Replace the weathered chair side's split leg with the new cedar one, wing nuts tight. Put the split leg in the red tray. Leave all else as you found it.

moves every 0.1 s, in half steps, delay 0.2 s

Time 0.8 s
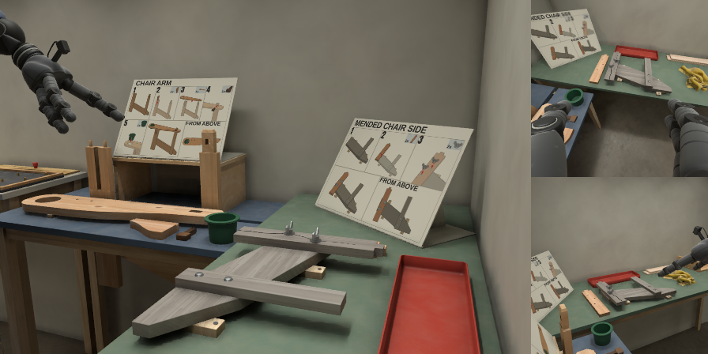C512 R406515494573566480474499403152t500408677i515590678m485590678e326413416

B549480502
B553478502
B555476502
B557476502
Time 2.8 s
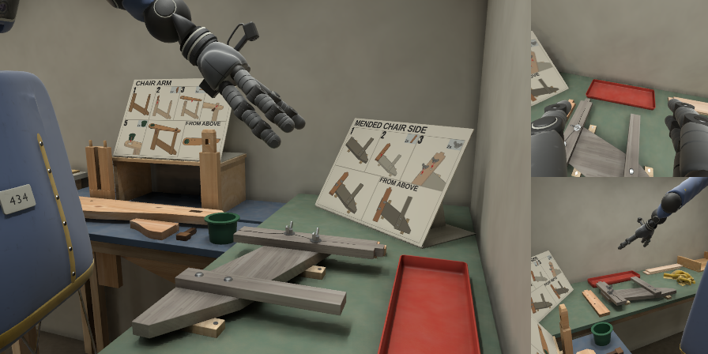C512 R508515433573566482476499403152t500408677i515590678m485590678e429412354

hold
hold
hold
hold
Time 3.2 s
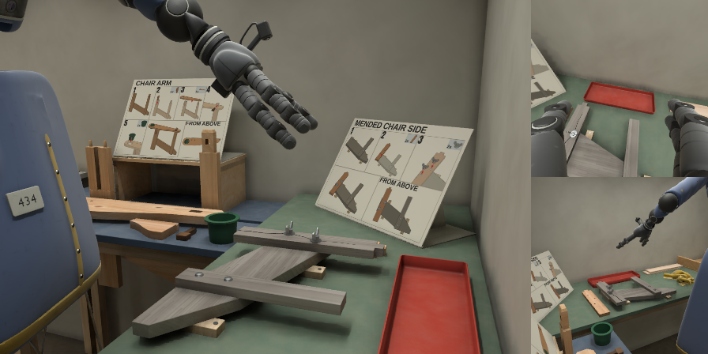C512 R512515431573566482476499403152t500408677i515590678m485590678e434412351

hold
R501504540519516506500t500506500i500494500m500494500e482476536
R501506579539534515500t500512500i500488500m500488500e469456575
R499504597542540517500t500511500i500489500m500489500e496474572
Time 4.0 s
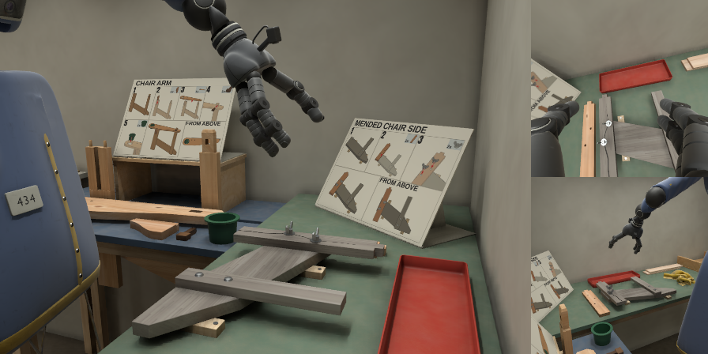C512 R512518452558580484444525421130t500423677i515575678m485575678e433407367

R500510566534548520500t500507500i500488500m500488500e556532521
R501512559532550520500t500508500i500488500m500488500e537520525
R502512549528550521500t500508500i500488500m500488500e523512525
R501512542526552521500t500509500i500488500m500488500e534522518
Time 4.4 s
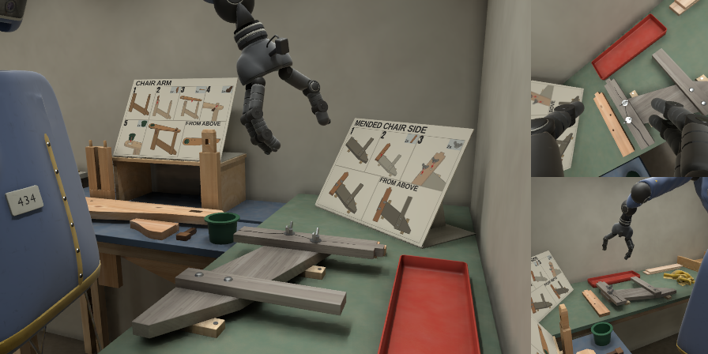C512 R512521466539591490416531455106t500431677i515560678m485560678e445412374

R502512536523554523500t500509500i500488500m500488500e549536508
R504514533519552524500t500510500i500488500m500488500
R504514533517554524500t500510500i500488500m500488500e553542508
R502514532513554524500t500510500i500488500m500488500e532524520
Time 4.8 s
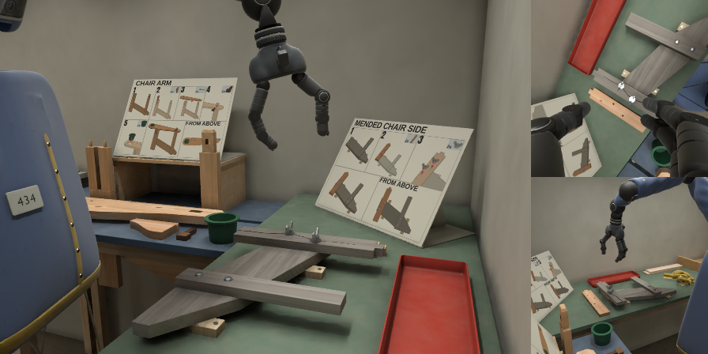C512 R513524475520598495402520498081t500442677i515545678m485545678e452416379

R500512530509550523500t500512500i500488500m500488500e526520521
R498506520506530515500t500512500i500488500m500488500e523518509
R499502508t500512500i500495500m500495500
Rt500512500i500495500m500495500
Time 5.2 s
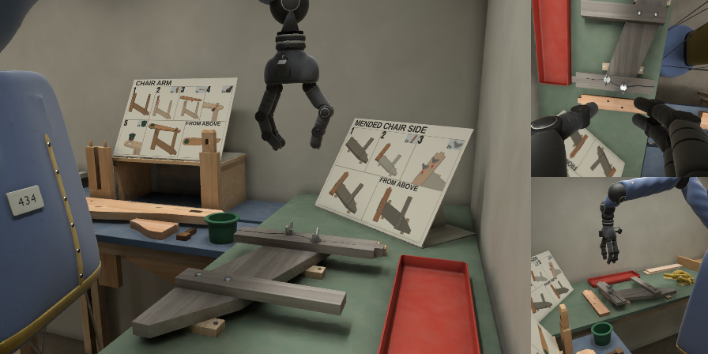C512 R513527481501600499407501537053t500455677i515531678m485531678e460422383

R498498502500500500500t500512500
Rt500503499i500497499m500497499
Rt500503500i500499500m500499500
R498506502t500504499i500497499m500497499e502512502
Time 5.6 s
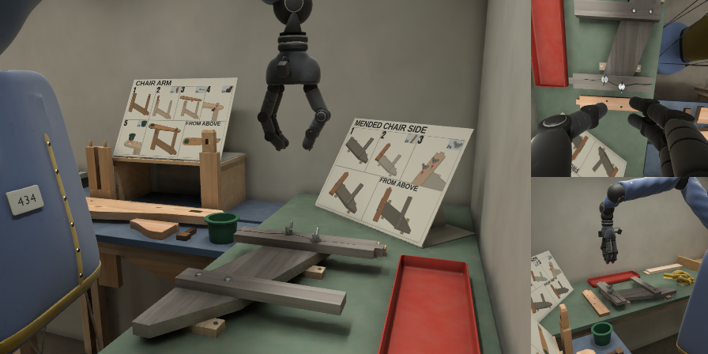C512 R513527481500600500408500538034t500468677i515525678m485525678e461423383

R498520502t500512497i500492498m500492498e502526500
R498534502t500501500i500501500m500501500e504538500
R500546504t500504499i500497499m500497499e508546501
R500548504t500497502i500504502m500504502e508548501
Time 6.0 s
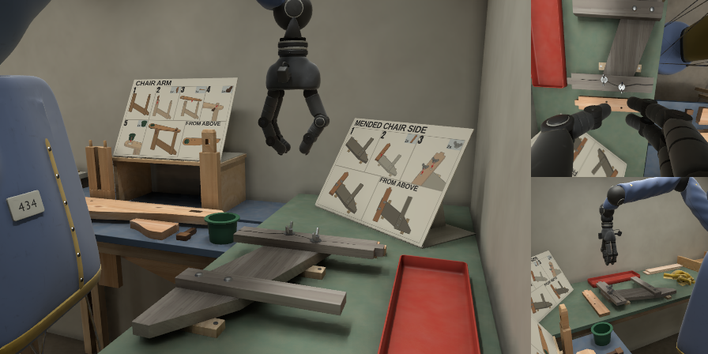C512 R513531482500600500408500538020t500477675i515520677m485520677e461426383

R498542502i500503501m500503501e504544500
R498538502t500498501e502542500
R498536502e502542500
R498536502e502544500
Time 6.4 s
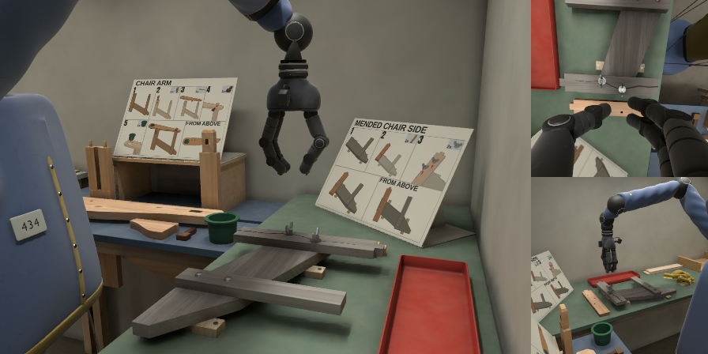C512 R513541482500600500407500538026t500475677i515523678m485523678e462435383

R498540502e502544500
R498540502e502544502
R498530504e500540502
R498516504e498528504
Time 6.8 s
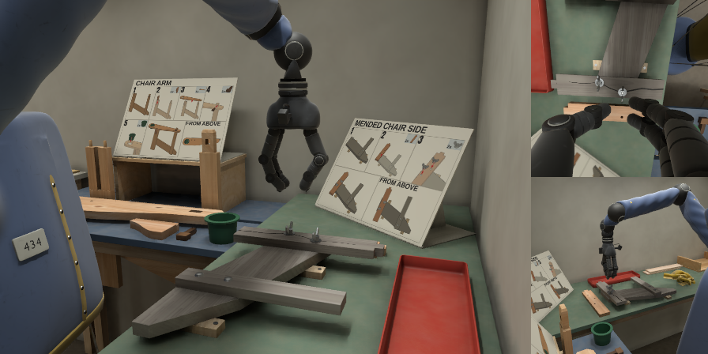C512 R513549482500600500408500538027t500474676i515524678m485524678e462445383

hold
hold
hold
hold
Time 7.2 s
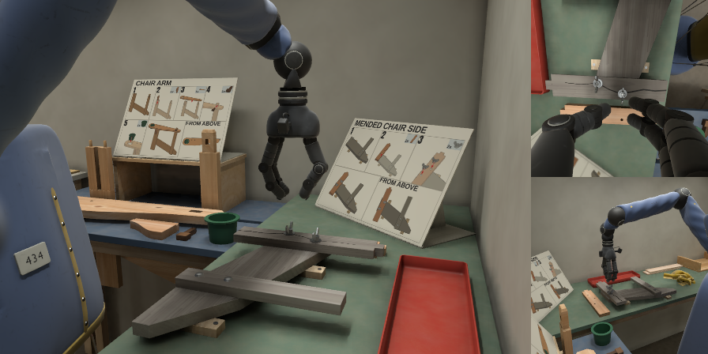C512 R513554482500600500408500538027t500474676i515524678m485524678e461450383

hold
R494532501
R488564499500498500500
R490576499500496500500
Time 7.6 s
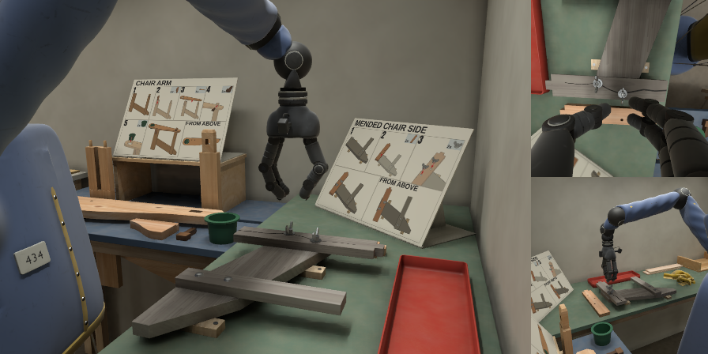C512 R513555482500600500408500538027t500474676i515524678m485524678e461450383

R492568499
R492554501e522524499
R496536502e514516502
R498518502e512512499
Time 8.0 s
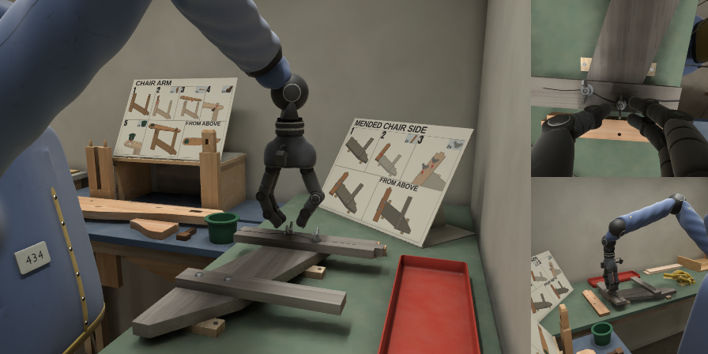C512 R511571481500600500407500536027t500474676i515524678m485524678e468457381

hold
hold
hold
Rt500504500i500496500m500496500
hold
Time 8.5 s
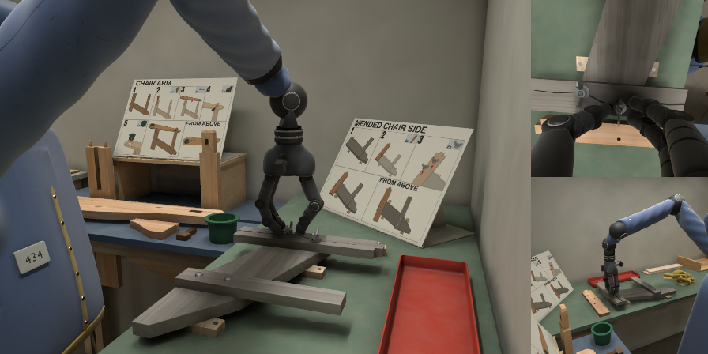C512 R511573481500600500407500536027t500475676i515524678m485524678e470459381

hold
Rt500504500i500496500m500496500
Rt500504500i500496500m500496500
Rt500505500m500496500
Ri500496500m500496500
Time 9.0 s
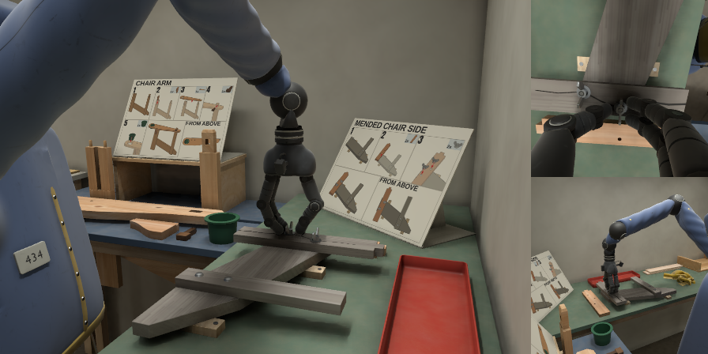C512 R511573481500600500407500536021t500477676i515520678m485520678e469459381

Rt500505500i500496501m500496501
R496508502500500502500t500505500i500496501m500496501
Rt500506500i500495500m500495500
R498508502t500506500i500495500m500495500
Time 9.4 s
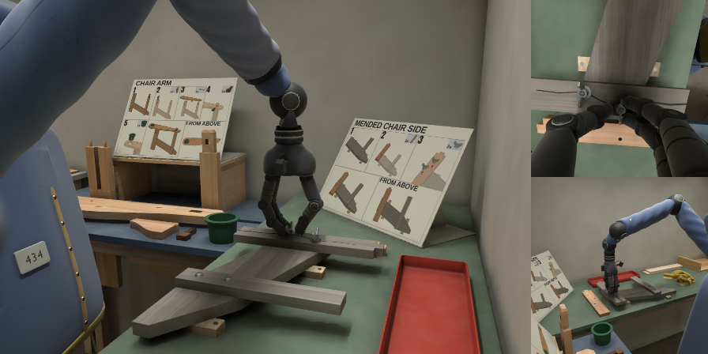C512 R511573481501600500407501536014t500478677i515516678m485515678e469458381

R500508502500494502500t500506500i500495500m500495500
R498506502500458502500t500506500i500500499m500499500
R498506502500422502500t500505498i500495498m500495498
R498504502500404500500t500514493i500486494m500489495e479478512
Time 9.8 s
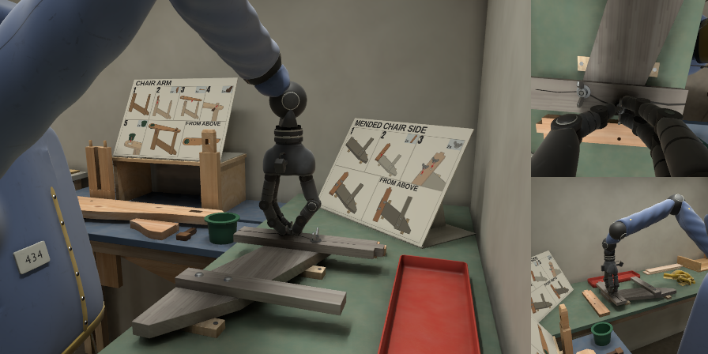C512 R511573481500600500406501535006t500483677i515512679m485512679e469458381

R498502502500400500500t500522488i500478490m500482491
R498500500500400500500t500524488i500478490m500481491
R498498500500408500500e476474517
R498498500498442500500m500480490
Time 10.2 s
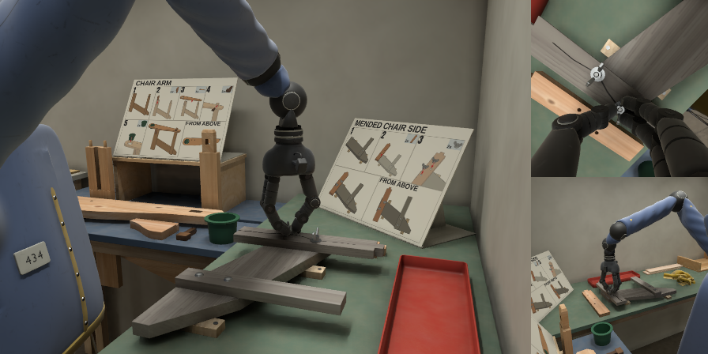C512 R511573481500600500405500470004t500485676i515512678m485511678e464453384

hold
R498498500500496500500
hold
Rt500517492i500484493m500485493
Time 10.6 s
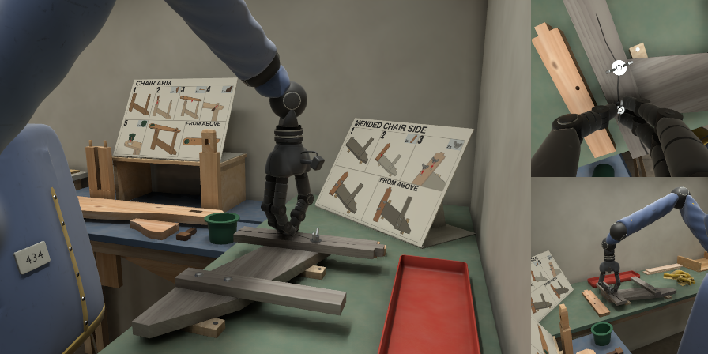C512 R511573481500600500427500432003t500486676i515512678m485511678e460449387

Rt500506498i500495498m500495498
Rt500499500i500501500m500501500
Rt500498500i500502500m500502500
Rt500497500i500503500m500504500
Rt500497500i500504500m500505500
Rt500488500i500512500m500514500
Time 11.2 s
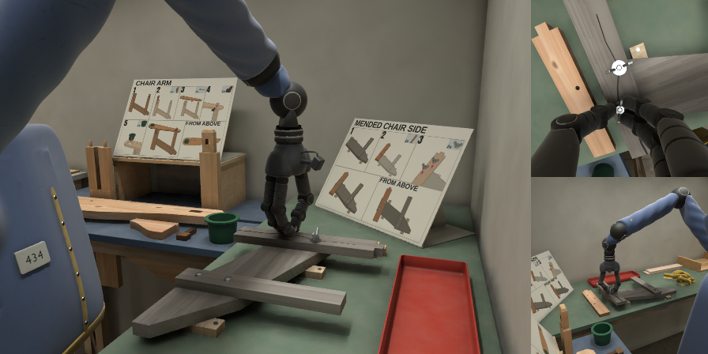C512 R511573481500600500427500432007t500483677i515513678m485512678e460449386

Rt500486500i500513500m500514500
Rt500492500
hold
hold
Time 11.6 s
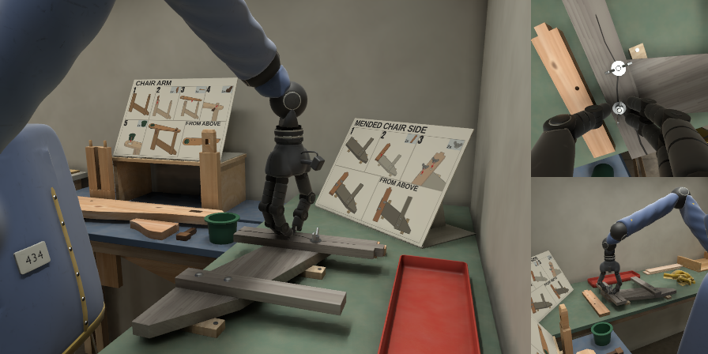C512 R511573481500600500427500432023t500475677i515521678m485521678e460449386

R496492500
R488486497
R468488502
R449496506
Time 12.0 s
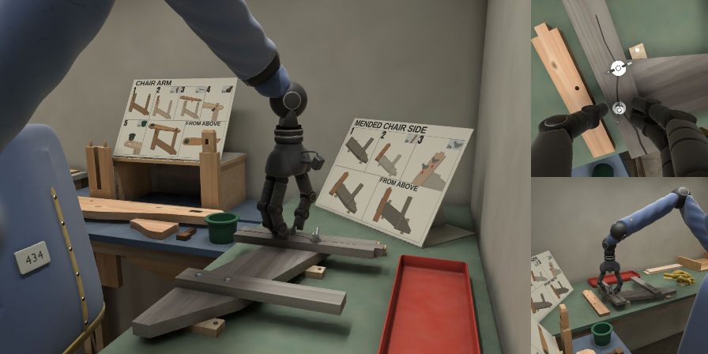C512 R511573481500600500427500432036t500470677i515528678m485528678e460449386

R449498486
R464498460
R496498449t500503499
R529498455t500505499e497502473
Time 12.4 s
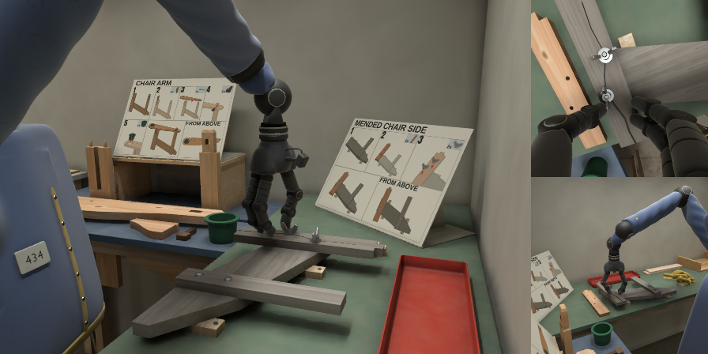C512 R502571479501600500427500432038t500468677i515528678m485528678e458447382

R550498482e508506503
R555500514e519510530
R535500544e520510549
R505500559t500496501e514506550
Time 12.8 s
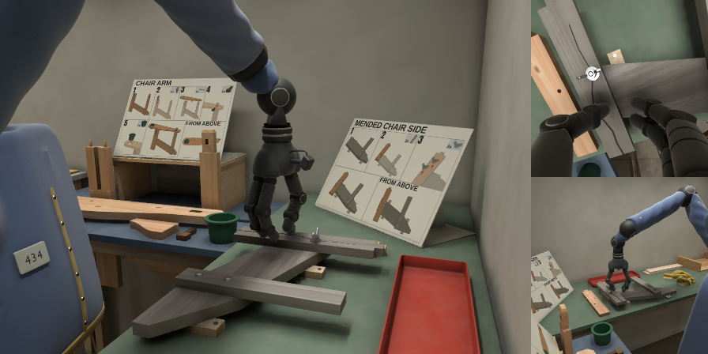C512 R505571471500600500427500431033t500472676i515528678m485528678e457447376

R468498547e505500527
R447496526t500496501e496496500
R447496490t500498500e489494471
R460498461e487496452
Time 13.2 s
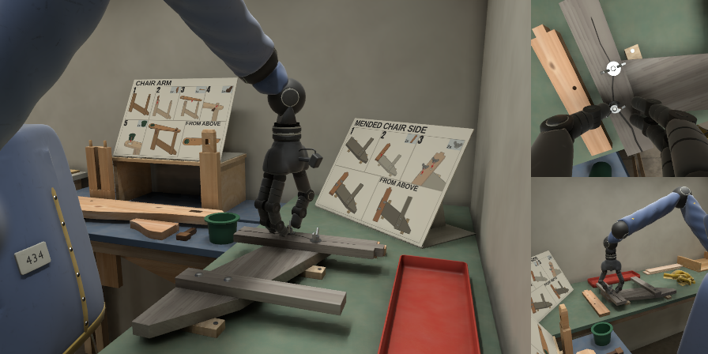C512 R509572479500600500427499432033t500473676i515528678m485528678e459448385

R494498449e491500453
R528500453t500504499e500506468
R551500480t500505499e510510497
R557500511e519510528
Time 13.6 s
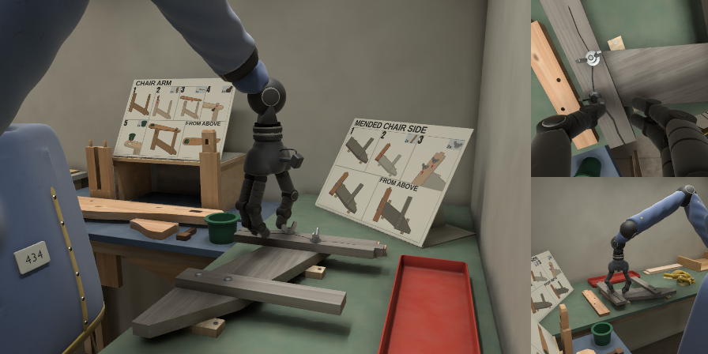C512 R501571474501600500427500431039t500467677i515528678m485528678e456447377

R535500542
R505498559t500497501
R472498549t500496501
R449496526t500496501
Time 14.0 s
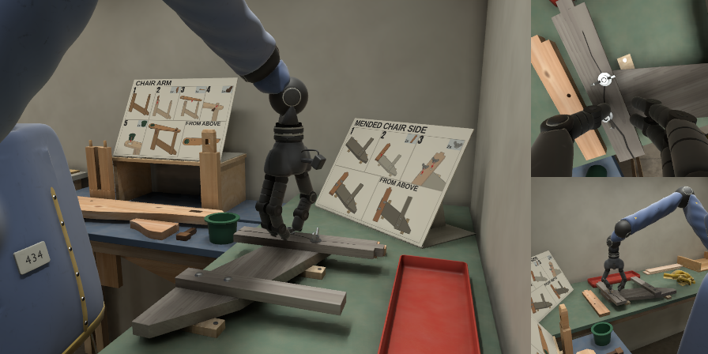C512 R510571473500600500427500431032t500474675i515528678m485528678e459448381

R447496490
R460498461
R492498449e487498454
R526498453t500504500e494502469
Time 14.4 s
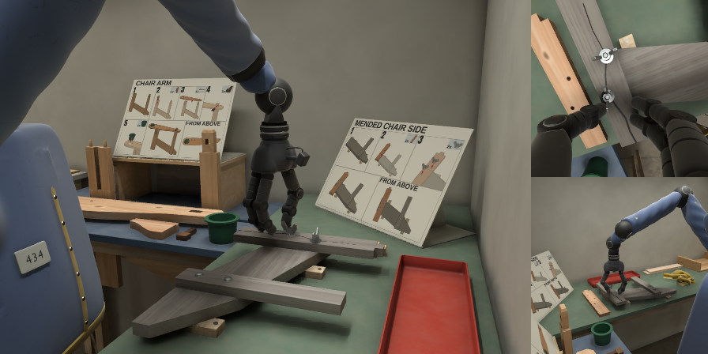C512 R502571480500600499427500432039t500467677i515528678m485528678e458447382

R549498480t500504500e508508499
R557500511t500502500e519510528
R538500541t500499500e521508547
R509498557e516506550
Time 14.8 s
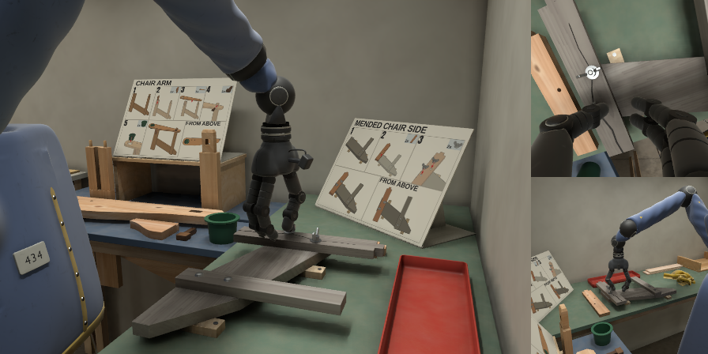C512 R506570471500600500427500431033t500472677i515528678m485528678e457448375

R474498551t500496500e506502531
R448498528e498498504
R444496493t500498500e491494475
R458496463e487496454
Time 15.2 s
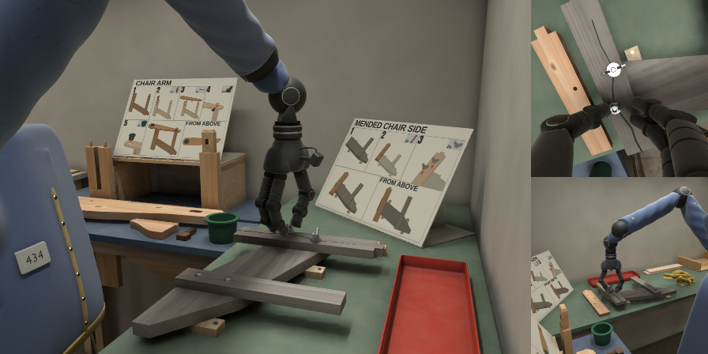C512 R508571480500600500427499432034t500472676i515528678m485528678e459448384

R492498449e491500453
R524500452t500504500e498506466
R549500478t500505500e509508495
R557500509t500503500
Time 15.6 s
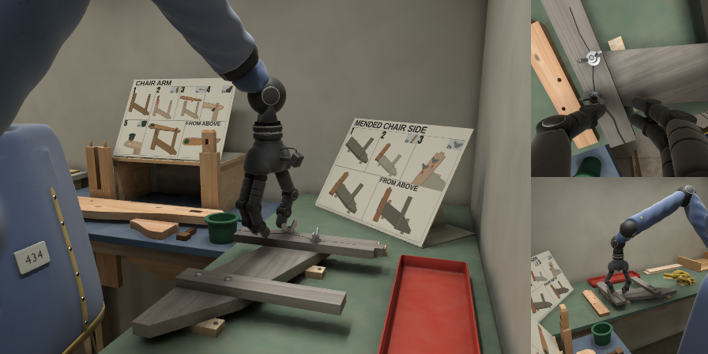C512 R501570474501600500427500431039t500467677i515528678m485528678e456447377

R540500541
R511498558t500497500
R476496548t500496500
R458498529t500496501
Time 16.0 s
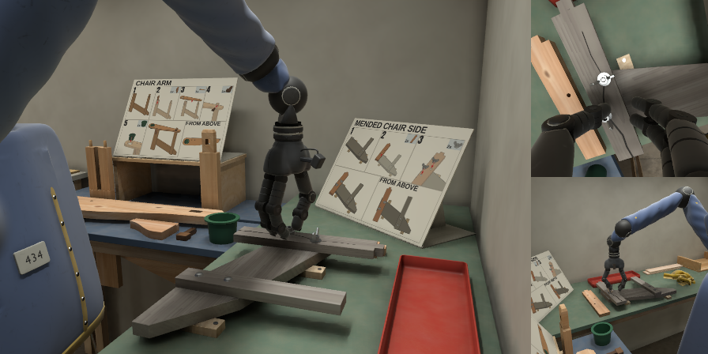C512 R510571475500600500427500431031t500474676i515528678m485528678e459448380

R491504511
R532508502t500499500e513510512
R534508500e511508509
hold
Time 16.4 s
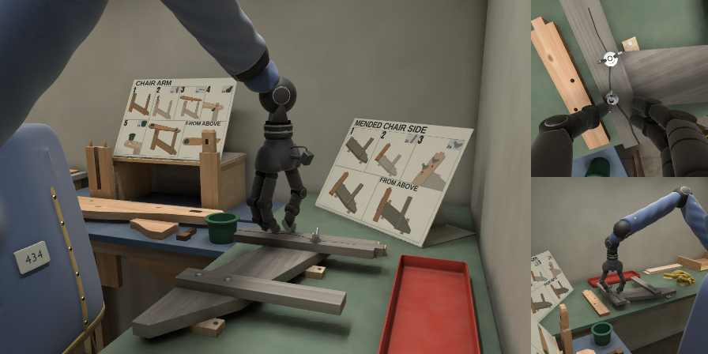C512 R506571481500600500427500432036t500470677i515528678m485528678e460449384

hold
hold
hold
hold
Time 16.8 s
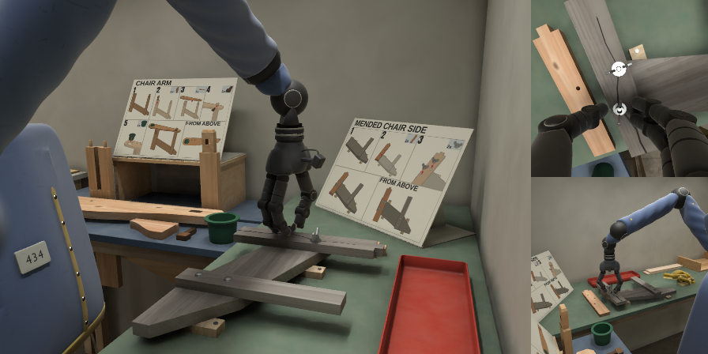C512 R511572481500600500427500432036t500470676i515528678m485528678e461449386

hold
R500498504
hold
R498498504
hold
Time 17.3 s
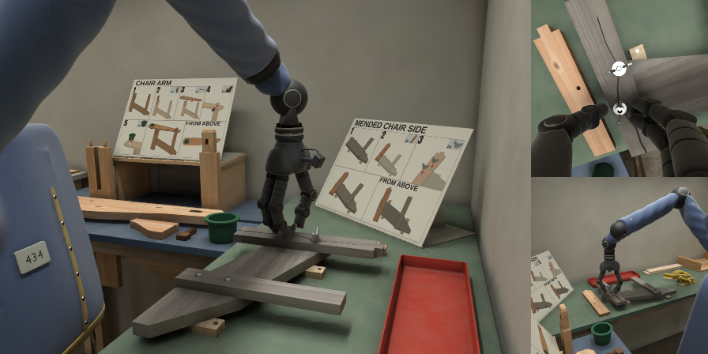C512 R511572481500600500427500432036t500470676i515528678m485528678e461449386

hold
Rt500505500i500494500m500494500
R498500502500498500500
Rt500505500i500494500m500494500
R498500502t500505500i500494500m500494500
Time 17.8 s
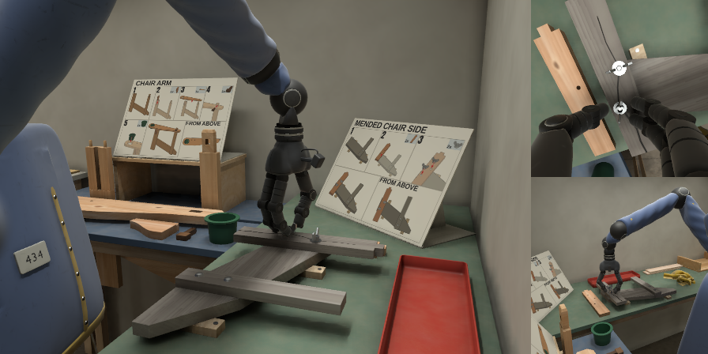C512 R511572481500600500427500431031t500472676i515526678m485526678e461449386

R498500504t500505500i500494500m500494500
Rt500505500i500494500m500494500
Rt500505500i500494499m500494499
Rt500505500i500494499m500494499
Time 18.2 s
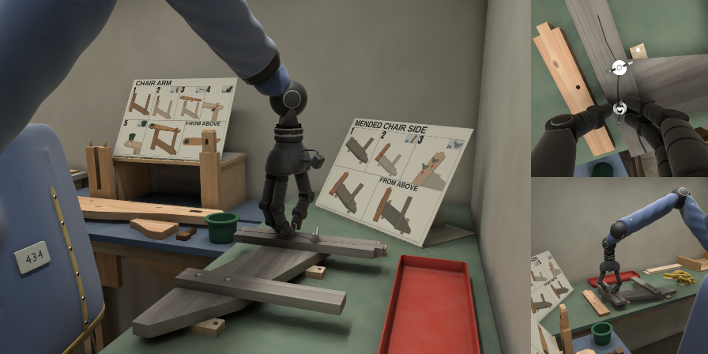C512 R511572481500600500428500431017t500479676i515518678m485518678e461449386

Rt500505500i500494500m500495500
Rt500502500m500495500
Ri500500499m500500499
Rt500504498i500498498m500498498
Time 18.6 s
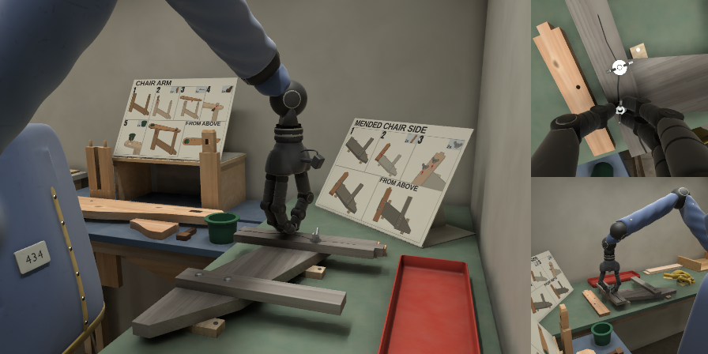C512 R511572481500600500428500431007t500483677i515513678m485513678e461449386

Rt500508497i500495498m500496498
R498498502500494500500t500510496i500493498m500493498
R498498502500470500500
R498498502500446500500i500493497
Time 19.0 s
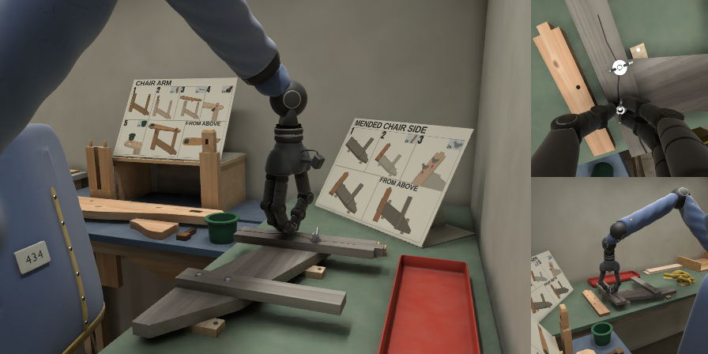C512 R511572481500600500428500430006t500484676i515512678m485512677e461449386

R498498502498434500500
R498496502498434500500e478480518
R498492502500450500500
R500484500500468500500
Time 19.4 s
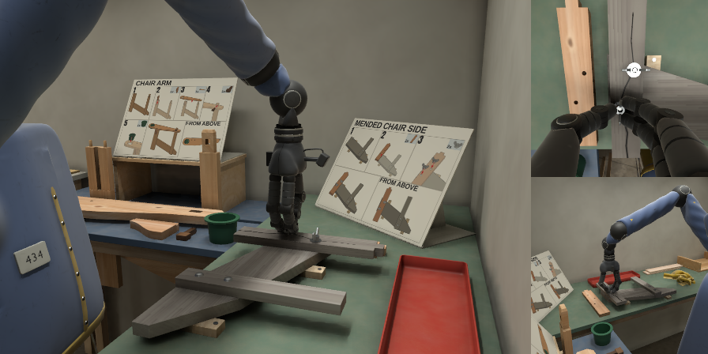C512 R511572481500600499462499408005t500484676i515512678m485512678e458447388

R500476500500484500500
R498472502
R498474504
R498478504
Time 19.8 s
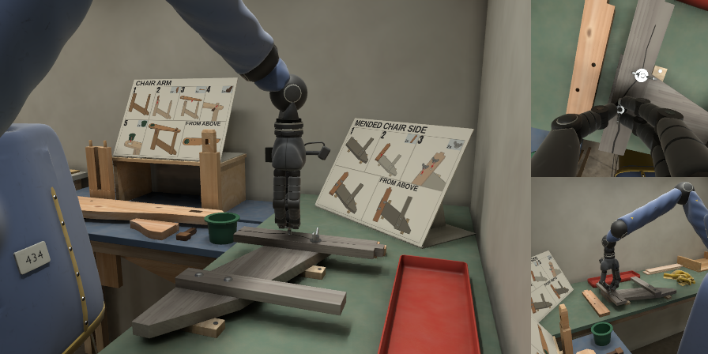C512 R511569481500600500483499402004t500485676i515512678m485511678e454443390

R500486502
R500494502
hold
hold
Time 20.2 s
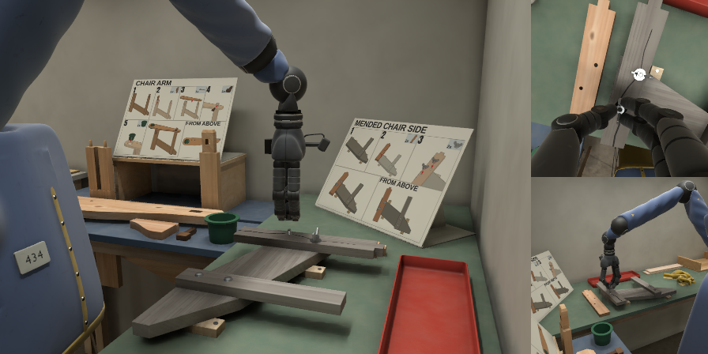C512 R511565481500600500482500402004t500485676i515512678m485511678e452442389

R481498472500538500500e501504460
R463498441500578500500e501510420
R454496426500592500500e501516405
R456496428500592500500e499518409
R458498431500590500500e494518415
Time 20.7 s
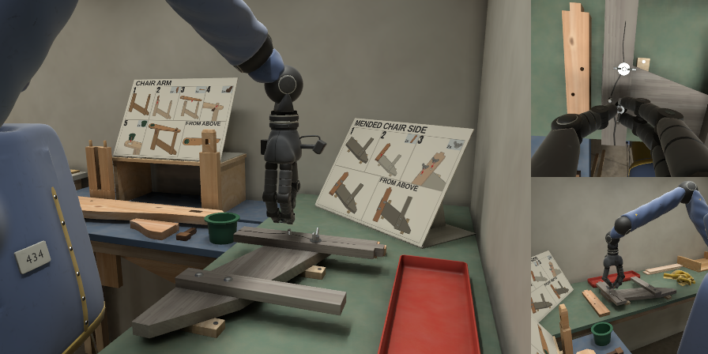C512 R507565475500600500455500411004t500485676i515512678m485511678e452443381

R456498432500590502500e491518418
R456496432500590502500e489520420
R458498433498590502500e485518424
R458504433498588502500t500505498m500495498e484522428
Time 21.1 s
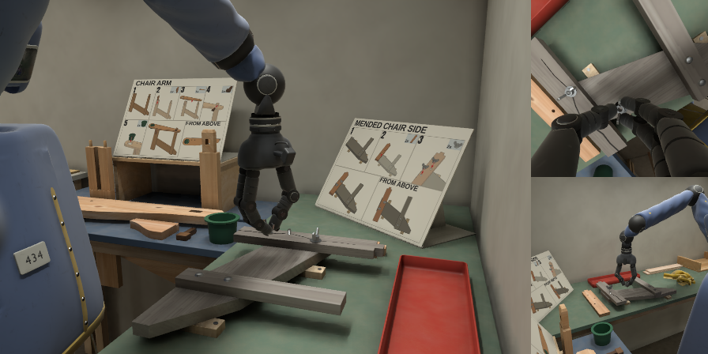C512 R498565459500600501408501461002t500486676i515511677m485510677e450446360

R461514439498582502500t500505498i500494498e488524432
R472536461500556502500e507528455
R488554484500524502500
R496550498498506502500t500501500i500497499m500498499
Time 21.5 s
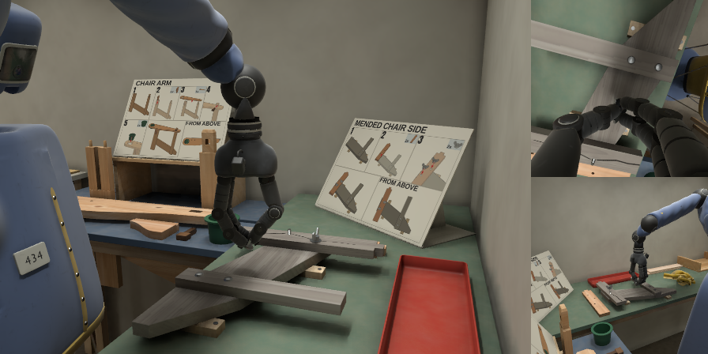C512 R489567443501600500404501527000t500489674i515510677m485510677e446451343

R498532502
R498514502
hold
hold
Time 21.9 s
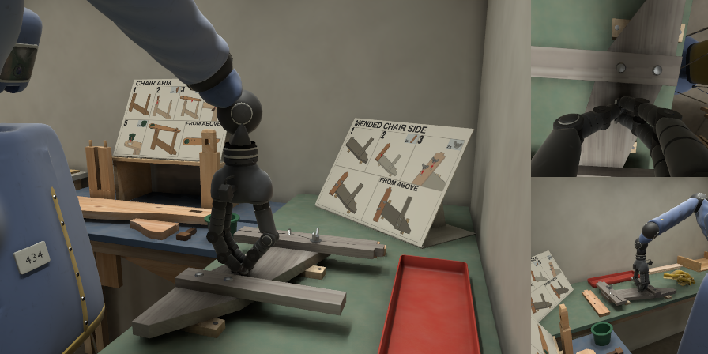C512 R488576441500600500407500537000t500490674i515510677m485510677e451456341

R498500502
R498498502
R498498502
hold
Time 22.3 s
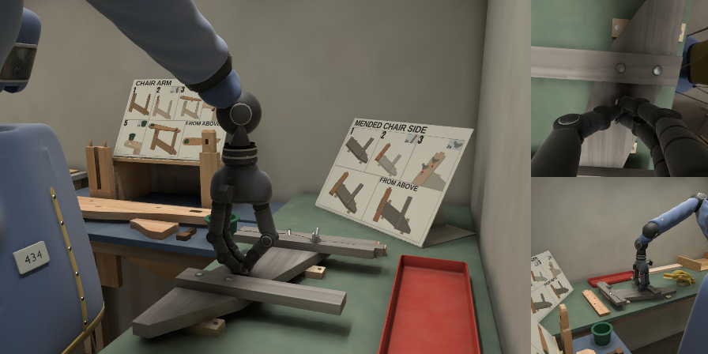C512 R487576441500600500407500537000t500490674i515510677m485510677e451456341

hold
R498498502i500499500m500499500
R498496502t500501500i500501500m500501500
R500494502t500498500i500502500m500502500
R500488502t500497500i500503500m500503500
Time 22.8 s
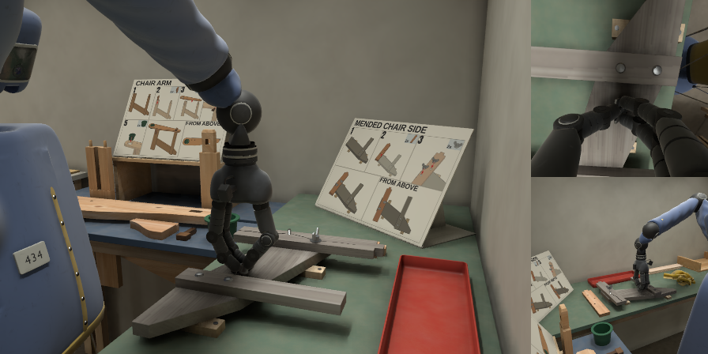C512 R487576441500600500407500537000t500489674i515510678m485510677e451456341

R502458504t500495500i500504500m500504500e478482499
R509430511t500491501i500510500m500509500e469470508
R534438532t500490501i500513500m500513500e492478531
R562468552t500492501i500513500m500513500e524490557
